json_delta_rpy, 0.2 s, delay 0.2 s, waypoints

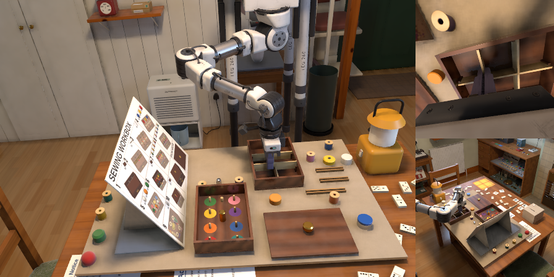R 678 -67 64, 0 0 -100, -100 -1 0, 3. Base. Camera 1574 -206 789, -83 -5 -56, 0 100 -9

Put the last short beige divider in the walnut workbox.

{"arm": {"position": {"x": 0.0, "y": -0.3, "z": -7.5}, "rotation": {"roll": 0.2, "pitch": -0.1, "yaw": -0.4}, "grip": 0.00}, "base": {"forward": -0.4, "left": -0.2, "turn_left": 0.0}}
